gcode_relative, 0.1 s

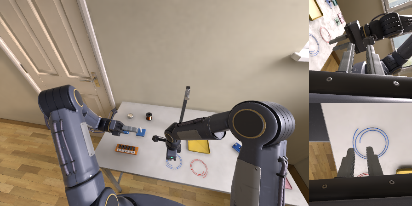R 379 12 912, 0 0 -100, 100 9 0, 20. L 407 213 1048, 7 -100 -5, -42 -7 90, 20. Base. Camera 55 22 1588, 72 18 -67, 24 -97 0

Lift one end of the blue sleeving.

T1 G91 G1 X0.2 Y0.3 Z-3.8 A0.0 B-0.1 C0.7 S19.6
T2 G91 G1 X0.1 Y-0.1 Z-3.0 A-0.7 B-0.3 C-0.2 S20.0
